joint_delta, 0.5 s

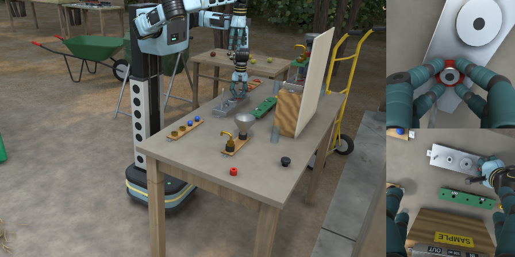R joints 117 23 -98 76 113 -98 -50, 511 -94 1179, 0 0 -100, -22 97 0, 112, tips 19 -66 131, 19 66 131, -19 66 131, -19 -66 131. L joints 90 16 -112 81 -86 68 -92, 489 38 887, 0 0 -100, -92 -39 0, 11, tips 20 12 132, 19 -15 132, -19 -15 132, -19 13 131. Torso joints 740. Base. Camera 1077 -1448 1481, -45 77 -46, 86 51 3

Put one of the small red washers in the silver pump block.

L500499499499500500500514t499508500i500494500m500495499r500507500
